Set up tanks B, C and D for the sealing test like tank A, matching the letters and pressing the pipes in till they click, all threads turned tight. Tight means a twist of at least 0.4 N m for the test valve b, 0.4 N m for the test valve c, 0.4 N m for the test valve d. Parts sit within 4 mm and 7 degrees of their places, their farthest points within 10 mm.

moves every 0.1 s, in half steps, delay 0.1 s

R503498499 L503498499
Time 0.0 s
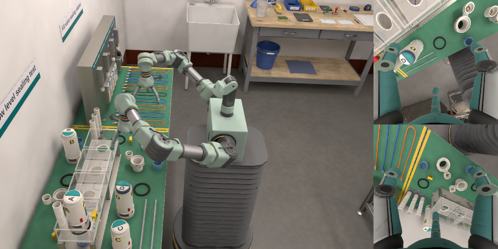C539 R455777651500600500499500400142t500418647i571541647m429541647e499740701 L441775552500600500502500600142t500582647i571459647m429459647e483730496

R503494499 L503494499
R503486499e496488495 L503486499e498490504
R503472499e496474495 L503472499e498476504
R504454497e496458495 L503454499e498460504
R504440497e496446495 L504440497e497448505
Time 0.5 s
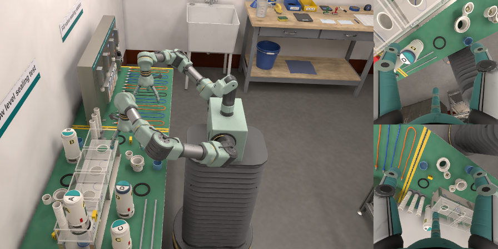C539 R455775651500600500498500400142t500418647i571541647m429541647e499739701 L441773552500600500502500600142t500582647i571459647m429459647e483728496

R504430497e497438494 L504430497e499438506
R503430499e496438495 L504432497e499438506
R503434499e496440495 L503436499e497440505
R503438499e496442495 L503440499e495444504
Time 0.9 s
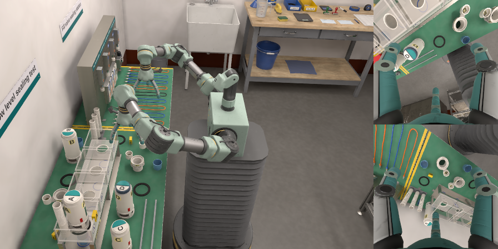C539 R455765651500600500499500400142t500418647i571541647m429541647e499730701 L441762552500600500502500600142t500582647i571459647m429459647e483719497

R501440498e496440495 L503440499e495444504
R501438498e496440495 L503438499e495442504
R503436499e497440496 L503438499e495442504
R503436499e496440498 L503438499e497442505
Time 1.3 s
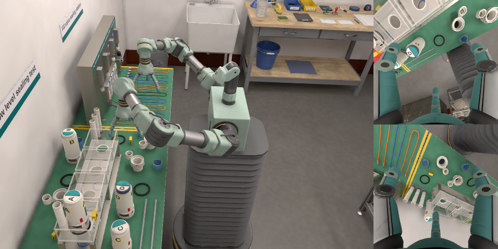C539 R455756651500600500499500400142t500418647i571541647m429541647e499720701 L441753552500600500502500600142t500582647i571459647m429459647e483710497

R504438497e496442498 L503438499e497442505
R504440497e495444497 L503440499e496444503
R503438499e495440497 L503438499e496442503
R503438499e495440497 L504438497e496440503
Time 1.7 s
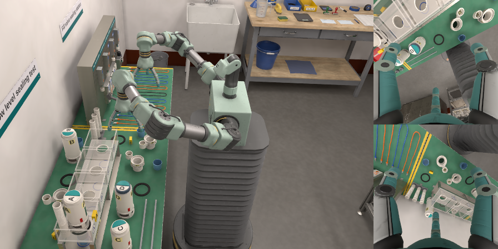C539 R455746651500600500499500400142t500418647i571541647m429541647e499711701 L441744552500600500502500600142t500582647i571459647m429459647e483701497

R503436499e496438498 L504436497e496440503
R504440497e496442498 L504440497e496442503
R504450497e494450499 L503450499e493450501
R504464497e494464499 L503466499e493466501
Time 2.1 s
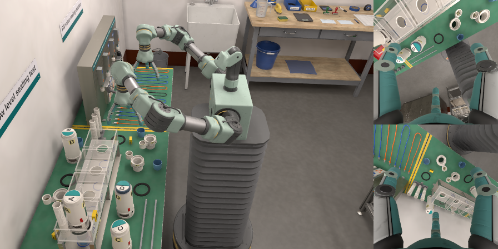C539 R455736651500600500498500400142t500418647i571541647m429541647e499700701 L441734552500600500502500600142t500582647i571459647m429459647e483689496

R503480499
hold
hold
hold
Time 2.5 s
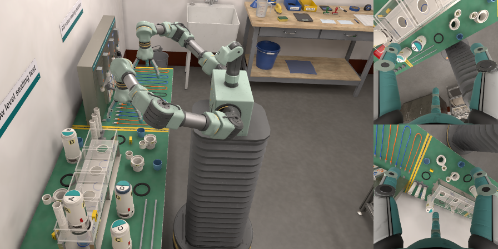C539 R455734651500600500499500400142t500418647i571541647m429541647e499697701 L441732552500600500502500600142t500582647i571459647m429459647e482687496

hold
hold
hold
L519494476500502500500
L536492453501506503500
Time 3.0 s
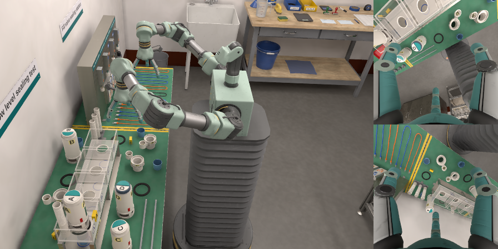C539 R455734651500600500499500400142t500418647i571541647m429541647e499697701 L441732552500600500502500600142t500582647i571459647m429459647e482687496

L557492421501508503500
L574494401502512501500
L584496386500512500500
L589498380500514500500
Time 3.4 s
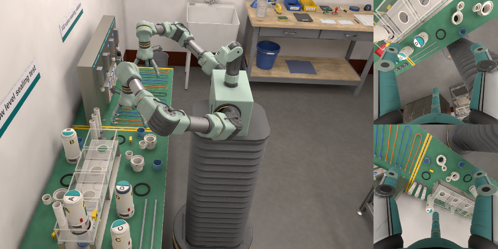C539 R455734651500600500499500400142t500418647i571541647m429541647e499697701 L449731541499600500506500600142t500582647i571459647m429459647e488687486

L590498378498514499500
L589498380498514499500
L588498381499514497500
L590498382501514498500
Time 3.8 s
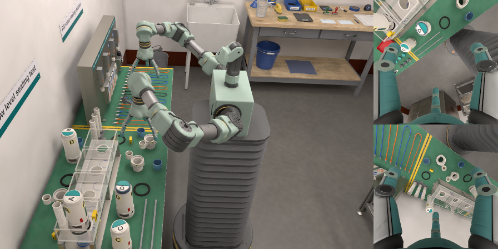C539 R455734651500600500499500400142t500418647i571541647m429541647e499697701 L462731522499600500514500599142t500582647i571459647m429459647e501689469

L591498381501514498500
L591498381500514500500
L591498381498514499500
L587498385498514499500
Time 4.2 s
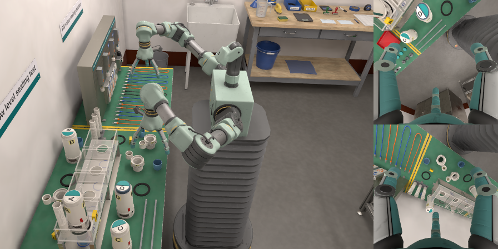C539 R455734651500600500499500400142t500418647i571541647m429541647e499697701 L476731504499600501521499598142t500582647i571459647m429459647e518694455

L577498398498512499500
L563498418
L543498448498506499500
hold
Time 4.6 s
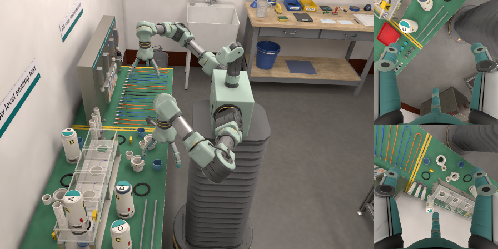C539 R455734650500600500499500400142t500418647i571541647m429541647e499697701 L488732488499600501527500596142t500582647i571459647m429459647e534701446

hold
hold
hold
hold
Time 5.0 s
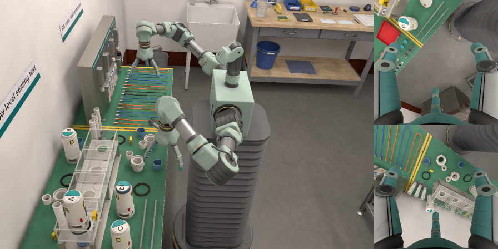C539 R455734650500600500498500400142t500418647i571541647m429541647e499697701 L489732486500600500528500596142t500582647i571459647m429459647e538703445

hold
hold
hold
L505494503
hold
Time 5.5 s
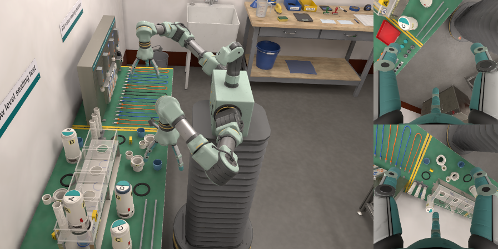C539 R455734650500600500499500400142t500418647i571541647m429541647e499697701 L489732486500600500528500596142t500582647i571459647m429459647e538703445

hold
hold
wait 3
R503500499498498499500
R504500497496494500500
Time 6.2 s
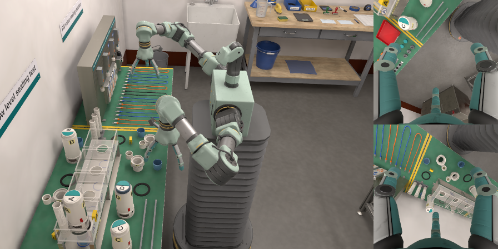C539 R455734650500600500499500400142t500418647i571541647m429541647e499697701 L490731486500600500528500596142t500582647i571459647m429459647e538703445

R505502494494490499500
R506504492492488498500e501504503
R508506488489484499500e504502505
R510506485486482497500e504500505
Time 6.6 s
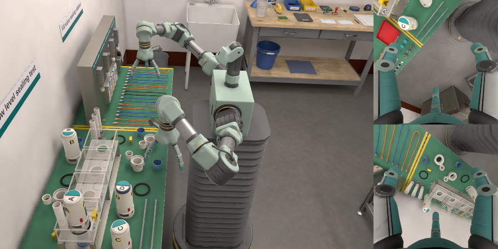C539 R455735649501600497503497400142t500418647i571541647m429541647e499698701 L490731486500600500528500596142t500582647i571459647m429459647e538703445

R511506479481480497500e504502505
R513506475479478498500e503506506
R513506471474474498500e505506507
R515506467471472499500e504510509
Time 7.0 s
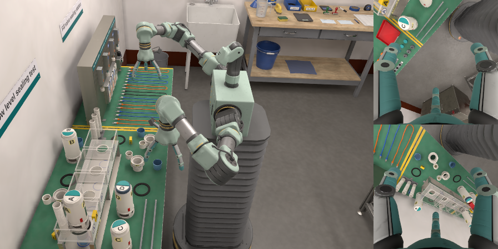C539 R457736646503599488514488402142t500418647i571541647m429541647e500698703 L490731486500600500528500596142t500582647i571459647m429459647e538703445

R515504463468472497500e506512510
R518502457464472499500e506512510
R518498453460472499500e508510511
R519494449456472502500e509514514
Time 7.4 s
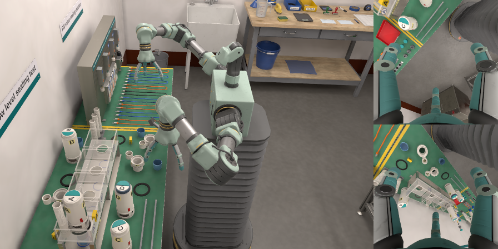C539 R459737639508596472528471408142t500418647i571541647m429541647e501699704 L490731486500600500528500596142t500582647i571459647m429459647e538703445

R520486445452474502500e511514514
R517480441446478504500e511514514
R516472439442480504500e512514515
R512462438438486506500e512516515
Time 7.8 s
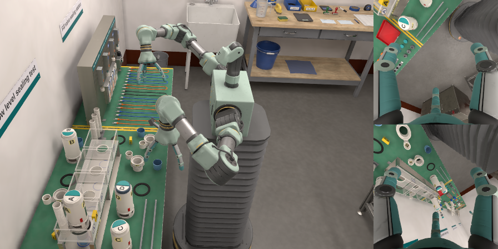C539 R461735630512586451540450423142t500418647i571541647m429541647e503701707 L490731486500600500528500596142t500582647i571459647m429459647e538703445

R508452441435490507500e512516515
R503444443434496506500e513522518
R494434447433502508500e512518515
R485428454431508507500e514518516
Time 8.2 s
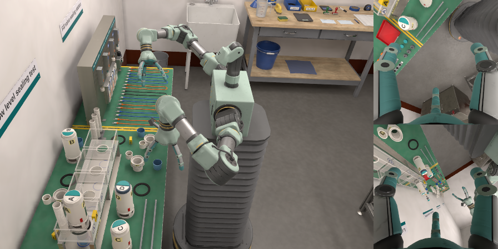C539 R462726618513562423546427449142t500418647i571541647m429541647e506704710 L490731486500600500528500596142t500582647i571459647m429459647e538703445

R474420464431516507500e518518518
R460416477431524507500e519520519
R448416491432532505500e519520519
R435418507436540503500e521522520
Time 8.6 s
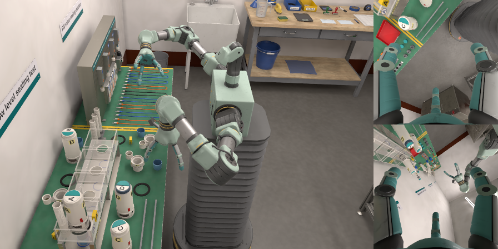C539 R458715613505535406546416471142t500418647i571541647m429541647e508706712 L490731486500600500528500596142t500582647i571459647m429459647e538703445

R424424521439548500500e521524520
R413436538444554496500e520520517
R404450556449560489500e522520518
R397468573455564486500e524522519
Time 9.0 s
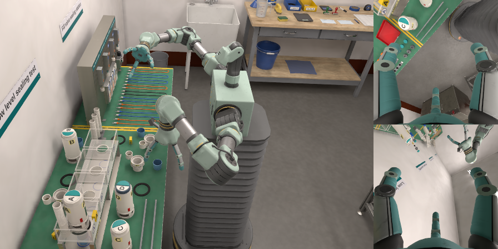C539 R445703616481504402540409489142t500418647i571541647m429541647e512709715 L490731486500600500528500596142t500582647i571459647m429459647e538703445

R394488587463568481500e521518516
R395512599468570475500e523520516
R401534609476570467500e525522517
R411560616484568462500e525522517
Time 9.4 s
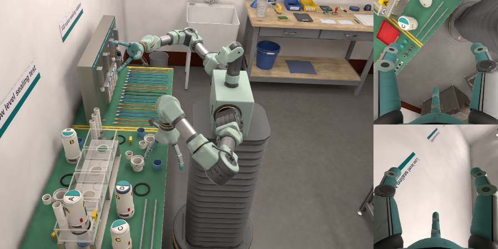C539 R427701629448489415528404495142t500418647i571541647m429541647e516712718 L490731486500600500528500596142t500582647i571459647m429459647e538703445

R421582621489566456500
R437604621494562450500e524518515
R456624619500558444500e521516511
R479638611504552439500e523516512
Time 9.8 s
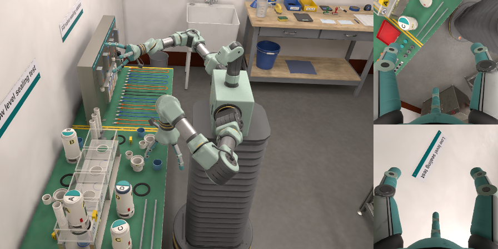C539 R414713647421500439504400496142t500418647i571541647m429541647e520715721 L490731486500600500528500596142t500582647i571459647m429459647e538703445

R501650602509546435500e523516512
R522654592512538434500e523516512
R543660587515532431500e525516513
R558662588522524432500e522512509
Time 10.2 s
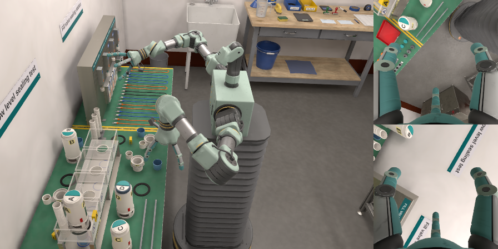C539 R413737664414530460469405494142t500418647i571541647m429541647e524718723 L490731486500600500528500596142t500582647i571459647m429459647e538703445

R568654594530518434500e522514509
R575640599538512439500e522514509
R580626602543504443500e520516508
R586612599542498445500e519516507
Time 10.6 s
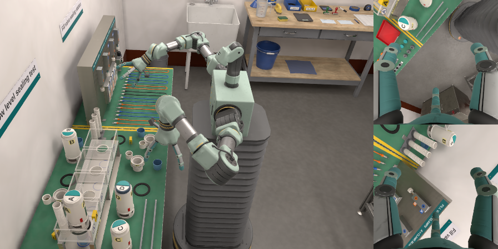C539 R424765681428566477436425483142t500418647i571541647m429541647e529721726 L490731486500600500528500596142t500582647i571459647m429459647e538703445

R593600595541492447500
R597590586537488447500
R600578577533484449500
R597566568528482451500
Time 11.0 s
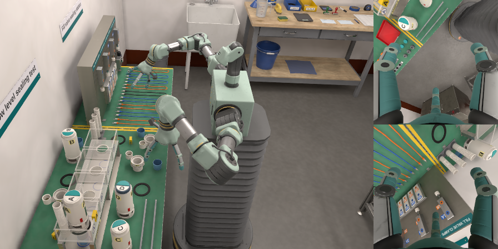C539 R437779694447584489422447468142t500418647i571541647m429541647e533723727 L490731486500600500528500596142t500582647i571459647m429459647e538703445

R595556560523482456500
R592548552518480457500
R589540546514480460500
R583532541512480463500
